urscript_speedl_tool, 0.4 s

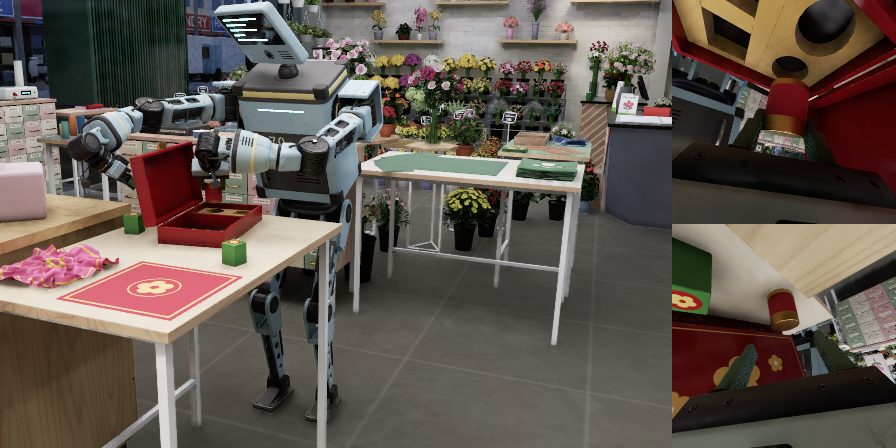R -607 409 2004, 58 67 47, -63 -1 78, 79. L -386 413 2070, -7 70 71, -99 1 -11, 52. Base. Camera 525, 0 25 97, 100 -2 0

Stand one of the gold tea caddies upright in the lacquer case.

speedl(in_tool([0.000, 0.000, 0.000, 0.00, 0.00, 0.00]), a=5) # right
rq_move(72) # right
speedl(in_tool([0.026, -0.001, 0.037, 0.00, -0.08, -0.02]), a=5) # left
rq_move(145) # left
set_base([0.000, 0.000, 0.000])
